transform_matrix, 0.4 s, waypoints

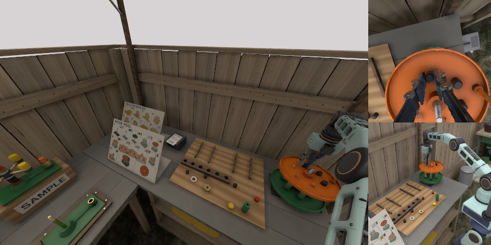R 716 -48 176, 2 1 -100, 25 -97 0, 20. Base. Camera -15 191 727, 64 52 -57, 63 -77 0
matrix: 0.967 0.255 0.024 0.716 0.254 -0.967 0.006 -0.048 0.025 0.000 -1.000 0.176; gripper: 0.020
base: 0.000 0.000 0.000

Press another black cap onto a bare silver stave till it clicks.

matrix: 0.967 0.254 0.003 0.715 0.254 -0.967 0.008 -0.048 0.005 -0.007 -1.000 0.177; gripper: 0.036
